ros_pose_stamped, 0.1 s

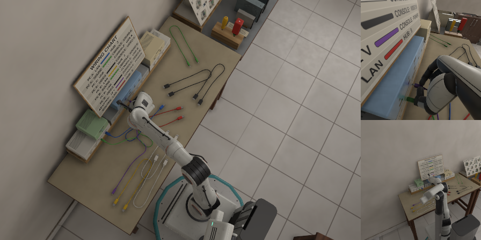R 665 -257 60, 45 6 -89, -6 -99 -9, 0, tips 25 52 155, 26 79 156, 9 64 89, -14 61 79, -31 60 72. Base. Camera 139 310 1973, 13 -31 -94, -85 -52 6
pose: {position: {x: 0.6651, y: -0.2575, z: 0.0605}, orientation: {x: -0.972, y: 0.040, z: -0.230, w: 0.038}}
gripper: {position: 0.0000}
thumb: {thumb_x: 0.0247, thumb_y: 0.0519, thumb_z: 0.1545}
index: {index_x: 0.0260, index_y: 0.0791, index_z: 0.1562}
middle: {middle_x: 0.0094, middle_y: 0.0639, middle_z: 0.0886}
ring: {ring_x: -0.0142, ring_y: 0.0611, ring_z: 0.0794}
little: {little_x: -0.0315, little_y: 0.0600, little_z: 0.0719}
base: {forward: 0.0000, left: 0.0000, turn_left: 0.000}

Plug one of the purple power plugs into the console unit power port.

pose: {position: {x: 0.6680, y: -0.2571, z: 0.0608}, orientation: {x: -0.971, y: 0.040, z: -0.231, w: 0.038}}
thumb: {thumb_x: 0.0258, thumb_y: 0.0589, thumb_z: 0.1515}
index: {index_x: 0.0275, index_y: 0.0725, index_z: 0.1525}
middle: {middle_x: 0.0094, middle_y: 0.0640, middle_z: 0.0885}
ring: {ring_x: -0.0143, ring_y: 0.0609, ring_z: 0.0794}
little: {little_x: -0.0310, little_y: 0.0600, little_z: 0.0720}
base: {forward: 0.0000, left: -0.0001, turn_left: 0.000}
